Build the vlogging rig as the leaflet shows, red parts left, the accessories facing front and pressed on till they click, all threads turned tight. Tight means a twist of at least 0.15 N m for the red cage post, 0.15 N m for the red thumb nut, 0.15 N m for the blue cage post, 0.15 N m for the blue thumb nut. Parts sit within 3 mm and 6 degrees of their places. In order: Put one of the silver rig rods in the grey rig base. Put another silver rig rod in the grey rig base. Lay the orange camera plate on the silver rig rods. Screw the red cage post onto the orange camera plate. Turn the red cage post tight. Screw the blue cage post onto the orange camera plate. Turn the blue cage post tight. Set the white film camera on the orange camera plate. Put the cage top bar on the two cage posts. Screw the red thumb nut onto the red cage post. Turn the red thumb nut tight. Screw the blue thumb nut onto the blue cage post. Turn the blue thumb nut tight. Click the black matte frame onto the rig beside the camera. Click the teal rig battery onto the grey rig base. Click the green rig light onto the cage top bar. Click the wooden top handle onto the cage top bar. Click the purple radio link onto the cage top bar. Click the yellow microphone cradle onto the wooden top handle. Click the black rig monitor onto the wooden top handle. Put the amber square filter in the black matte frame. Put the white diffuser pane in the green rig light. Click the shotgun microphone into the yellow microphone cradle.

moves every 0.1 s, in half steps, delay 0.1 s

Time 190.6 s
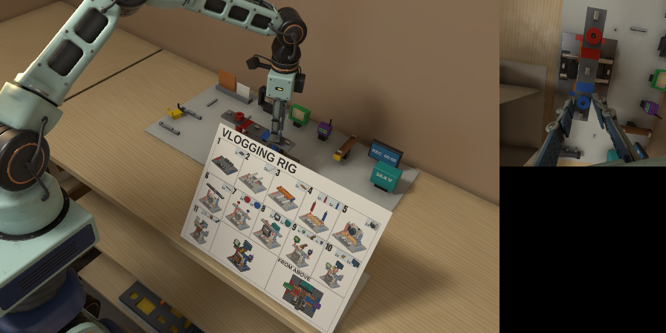C543 R528685479500600500512500599038e449587456

R502500499499384498500
R500500500499384498500
R498500501500384500500e511486480
R500500500500384500500
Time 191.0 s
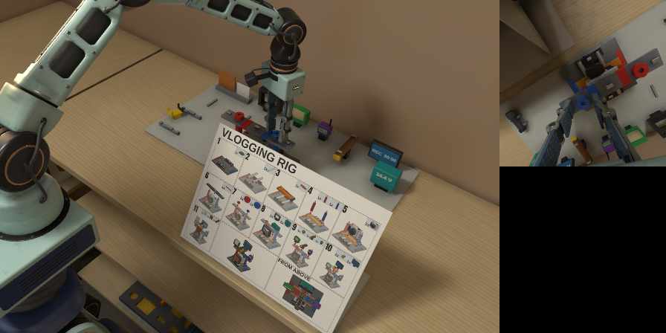C543 R528685480501600500431500573038e451583450

R500500500500384500500
R498500501500384500500
R500500500499382498500
R499500498499382498500e513492479
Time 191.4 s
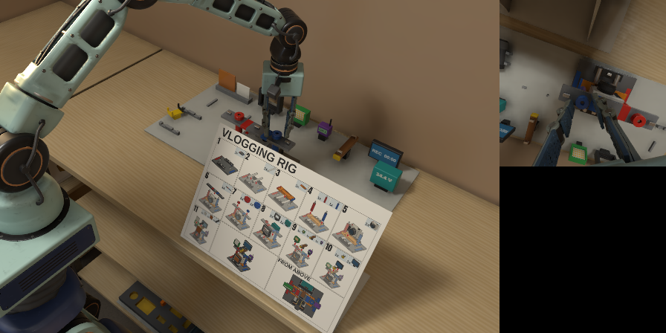C543 R528685480500600501400501493038e455580445

R499500498500384500500
R498500501500386500500
R500502500500384500500
R500502500500382500500
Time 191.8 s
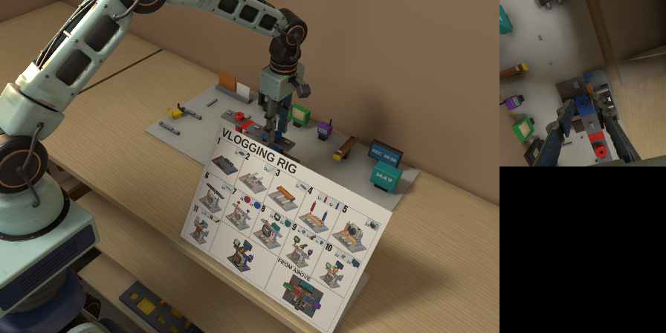C543 R528685479500600501442501419038e458579439

R500502500500392500500
R500500500500432500500
R500500500500478500500
hold
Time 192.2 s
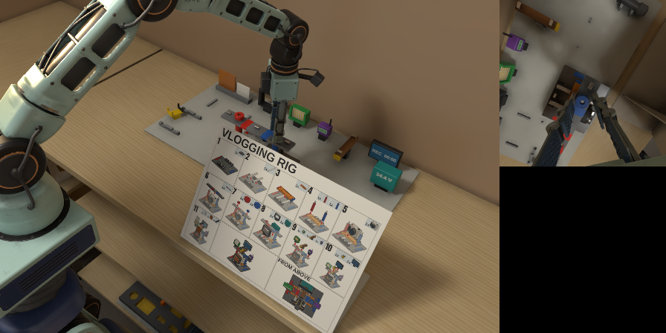C543 R528685479500600501511501401038e462578434

hold
R500500500500500500462
hold
hold
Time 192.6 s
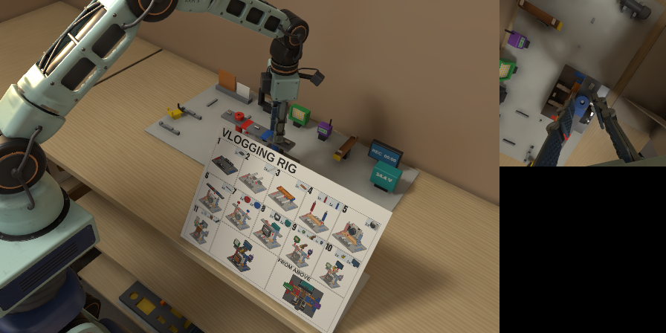C543 R528685479500600501513501401034e462578434

hold
hold
hold
R500500500500514500500e493498508
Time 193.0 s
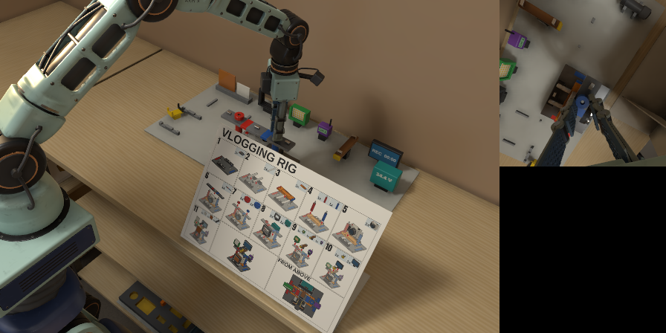C543 R528685479500600501513501401025e462578434

R500500500500538500500
R500500500500556500500
R499500498501562502500
R499500498501574502500
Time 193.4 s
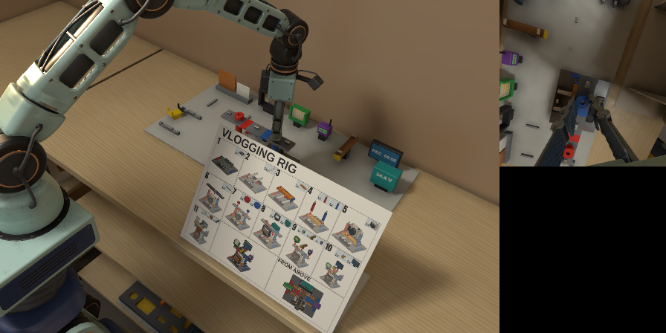C543 R528685480500600501483501402025e461578437

R499500498500596500500
R499500498500610500500e479504528
R499500498500616500500
R499500498500618500500
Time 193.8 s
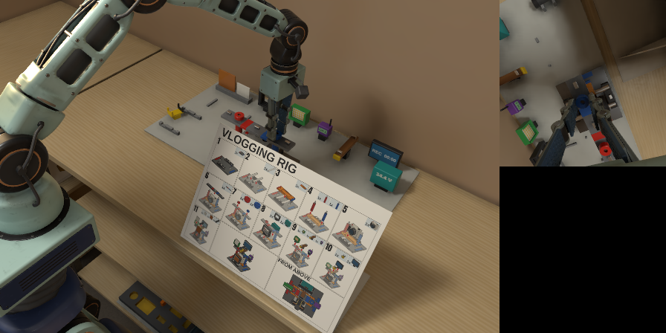C543 R528685480500600502421501438025e458579441

R499500498500618500500
R498500497500616500500
R498500497501616502500e482514529
R498500497501618502500
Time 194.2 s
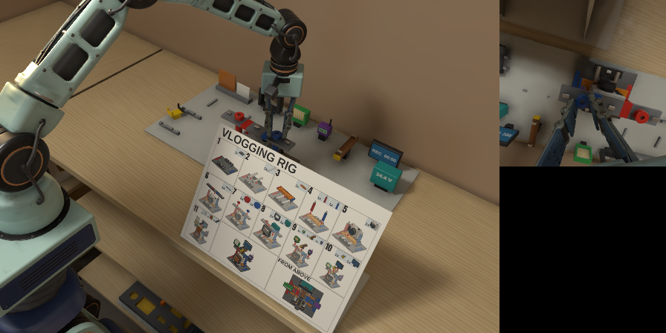C543 R529685480501600502403501523025e454581446

R498498497498614501500
R498498497499616503500
R498498497499618503500
R496498498499616503500e486522524
